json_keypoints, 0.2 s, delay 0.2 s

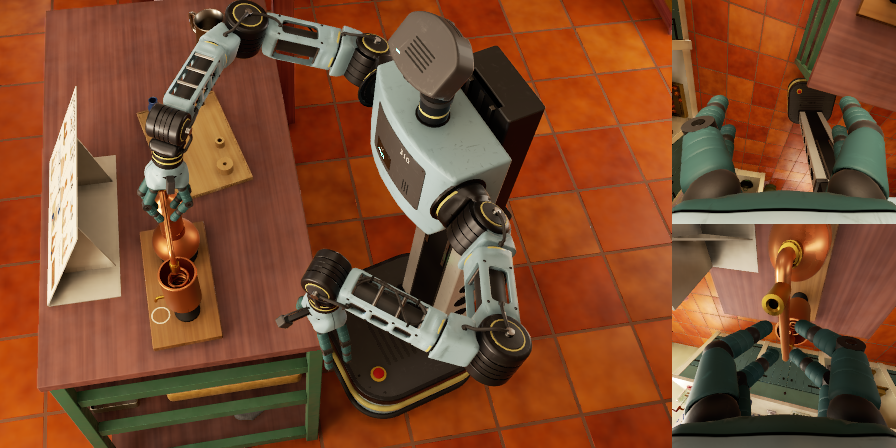R 588 -119 1085, 23 16 -96, -96 18 -20, 22, tips 18 -19 130, 19 19 131, -19 14 130, -19 -13 131. L 406 261 1090, 0 0 -100, 0 -100 0, 112, tips 19 66 131, 19 -66 131, -19 -66 131, -19 66 131. Base. Camera 690 796 2445, -26 -46 -85, -90 43 4
{"right": {"points": [560.2, -138.3, 1200.0, 607.9, -122.7, 1089.0, 567.2, -115.0, 1080.6], "thumb": [18.3, -19.3, 130.1], "index": [18.6, 19.1, 130.7], "middle": [-18.6, 14.0, 130.3], "ring": [-18.6, -13.5, 130.8]}, "left": {"points": [406.3, 260.8, 1209.7, 406.0, 194.8, 1089.7, 406.0, 326.5, 1089.6], "thumb": [18.6, 66.1, 131.0], "index": [18.6, -66.1, 131.0], "middle": [-18.6, -66.1, 131.0], "ring": [-18.6, 66.1, 131.0]}, "base": [0.0, 0.0, 0.000]}

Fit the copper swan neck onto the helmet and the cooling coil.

{"right": {"points": [558.6, -139.7, 1206.5, 607.7, -124.4, 1095.7, 563.6, -116.2, 1086.8], "thumb": [18.3, -20.8, 131.0], "index": [18.6, 21.3, 130.7], "middle": [-18.6, 20.6, 131.2], "ring": [-18.6, -20.8, 130.7]}, "left": {"points": [406.2, 260.8, 1209.3, 405.7, 194.8, 1089.4, 405.7, 326.5, 1089.2]}, "base": [-0.1, -0.2, 0.000]}
